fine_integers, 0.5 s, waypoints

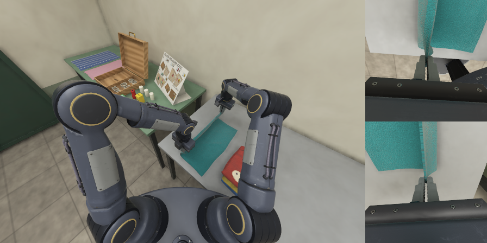R 646 -272 110, 11 -8 -99, 67 74 2, 5. L 355 -3 111, 1 1 -100, -68 -74 -2, 3. Base. Head 0 50. Camera 51 -1 710, 64 0 -77, 0 -100 0
64604,-27221,10973,10898,28043,-469,467,35504,-289,11073,-29117,11372,-51,347,0,0,0,11,8722

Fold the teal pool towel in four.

64649,-27144,11055,10894,28031,-476,617,35509,-228,11067,-29106,11371,-50,110,-286,-297,-1,24,8696
